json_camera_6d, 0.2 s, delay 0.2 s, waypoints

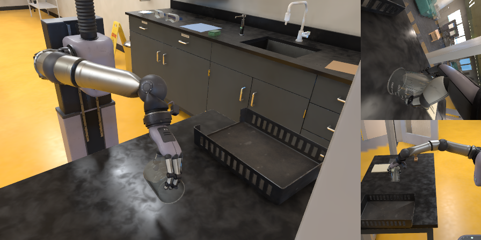R -37 128 648, -23 91 35, 62 41 -67, 62, tips 14 5 105, 17 80 107, 3 78 105, -11 78 102. Camera 533, 3 -86 -50
{"arm": {"position": [-0.037, 0.128, 0.648], "rotation": [0.752, -0.056, 0.656, 0.616, 0.414, -0.670], "gripper": 0.062, "thumb": [0.014, 0.005, 0.105], "index": [0.017, 0.080, 0.107], "middle": [0.003, 0.078, 0.105], "ring": [-0.011, 0.078, 0.102]}}

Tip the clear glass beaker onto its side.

{"arm": {"position": [-0.040, 0.124, 0.650], "rotation": [0.797, -0.262, 0.545, 0.602, 0.417, -0.681], "gripper": 0.047, "thumb": [0.012, 0.028, 0.102], "index": [0.017, 0.073, 0.108], "middle": [0.003, 0.069, 0.104], "ring": [-0.011, 0.074, 0.102]}}
